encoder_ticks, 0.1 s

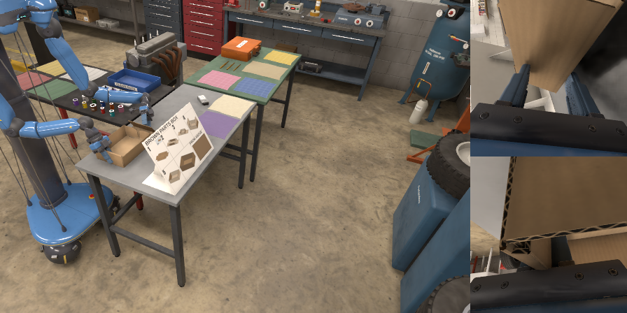R joints -36 7 90 -19 -71 36, 520 17 26, 53 0 -85, -3 100 -1, 13. L joints 43 12 67 70 -92 -25, 513 328 55, 57 -76 -32, -1 39 -92, 53. Torso joints 755. Base. Camera 1580 -881 1093, -29 72 -62, 91 42 6
1642,2123,3075,1834,1240,2458,13,2532,2183,2815,2850,1006,1766,53,755,0,0,2048

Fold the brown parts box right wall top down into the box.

1635,2123,3057,1814,1259,2475,9,2524,2173,2847,2843,1009,1783,54,755,0,0,2048
